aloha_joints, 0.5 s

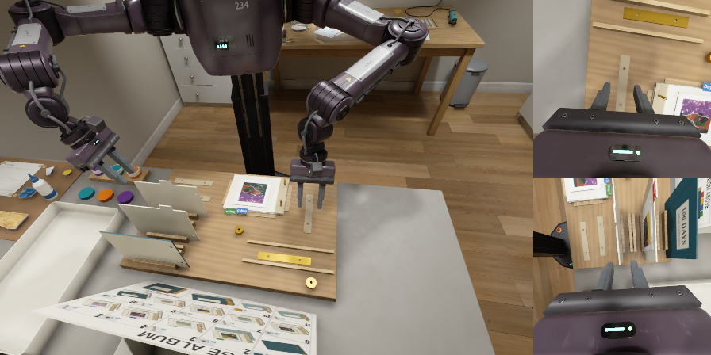R joints 110 67 -111 97 -71 24 -135, 503 -295 192, 7 37 -93, 98 -20 0, 30. L joints 73 48 -87 101 -66 -25 -53, 539 179 66, 34 -7 -94, -16 -99 1, 42. Torso joints 791. Base. Camera 984 96 663, -68 -4 -73, 3 100 -8
[1.282, 0.844, -1.513, 1.763, -1.146, -0.439, -0.930, 0.38, 1.928, 1.161, -1.940, 1.695, -1.239, 0.419, -2.351, 0.28, 0.791, 0.000, 0.000, 0.000]

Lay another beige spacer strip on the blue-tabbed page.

[1.270, 0.827, -1.526, 1.739, -1.133, -0.451, -0.948, 0.38, 1.928, 1.160, -1.940, 1.694, -1.239, 0.420, -2.351, 0.28, 0.791, 0.000, 0.000, 0.000]
